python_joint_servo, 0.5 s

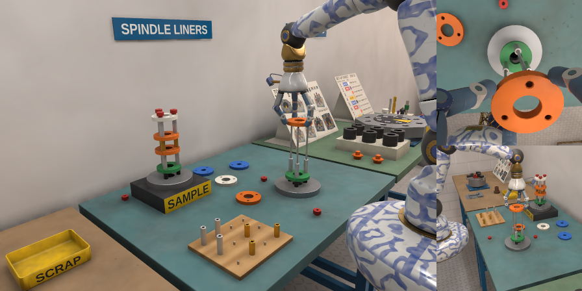R joints 16 17 7 93 -4 69 113, 502 -86 1060, 0 -2 -100, -52 -86 2, 70, tips 0 -24 146, 45 27 148, -46 27 148. Torso joints 519. Base. Camera -78 755 1289, 71 -64 -29, -68 -73 -4
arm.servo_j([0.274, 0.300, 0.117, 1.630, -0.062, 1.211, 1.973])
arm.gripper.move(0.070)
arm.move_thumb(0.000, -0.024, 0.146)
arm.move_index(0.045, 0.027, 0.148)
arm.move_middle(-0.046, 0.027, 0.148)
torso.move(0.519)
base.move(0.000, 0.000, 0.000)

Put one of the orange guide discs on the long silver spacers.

arm.servo_j([0.256, 0.330, 0.108, 1.678, -0.085, 1.145, 1.995])
arm.gripper.move(0.055)
arm.move_thumb(0.000, -0.022, 0.146)
arm.move_index(0.038, 0.026, 0.148)
arm.move_middle(-0.038, 0.025, 0.148)
